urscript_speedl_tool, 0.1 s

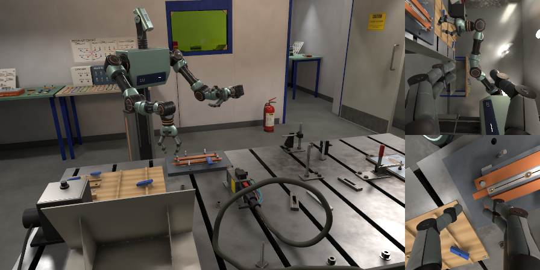R -193 615 1463, 1 100 1, 99 0 -17, 36, tips 0 -27 146, 12 26 147, -12 26 147. L 36 412 1795, -78 4 -62, -7 -100 3, 64, tips 0 41 146, 12 -40 147, -12 -40 147. Base. Camera 707, -1 34 94, 100 4 0

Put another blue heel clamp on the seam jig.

speedl(in_tool([0.000, 0.000, 0.000, 0.00, 0.00, 0.00]), a=5) # right
rq_move(180) # right
set_thumb([0.000, 0.000, 0.000]) # right
set_index([0.000, 0.000, 0.000]) # right
set_middle([0.000, 0.000, 0.000]) # right
speedl(in_tool([0.000, 0.000, 0.000, 0.00, 0.00, 0.00]), a=5) # left
rq_move(126) # left
set_thumb([0.000, 0.000, 0.000]) # left
set_index([0.000, 0.000, 0.000]) # left
set_middle([0.000, 0.000, 0.000]) # left
set_base([0.000, 0.000, 0.00])
